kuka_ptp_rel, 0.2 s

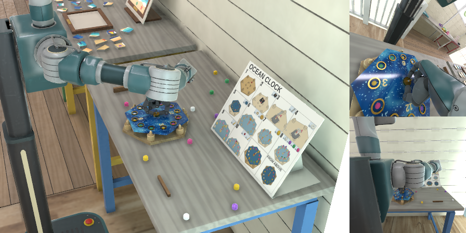R joints 88 41 -110 99 124 -72 -102, 409 -89 42, 1 1 -100, -83 55 -1, 11, tips 13 29 107, 18 65 108, 6 45 63, -10 43 56, -22 42 51. Torso joints 729. Base. Camera -108 -1538 1049, 32 77 -55, 93 -38 0

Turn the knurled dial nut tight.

PTP_REL {A1 1.24, A2 -6.12, A3 -1.09, A4 -1.91, A5 -2.41, A6 -9.87, A7 -14.19}
GRIP(15.2)
SET_thumb({thumb_x -0.8, thumb_y -2.6, thumb_z 0.2})
SET_index({index_x -0.1, index_y 2.0, index_z 0.1})
SET_torso({t1 -2.6})
SET_base({forward 0.3, left -0.1, turn_left 0.05})
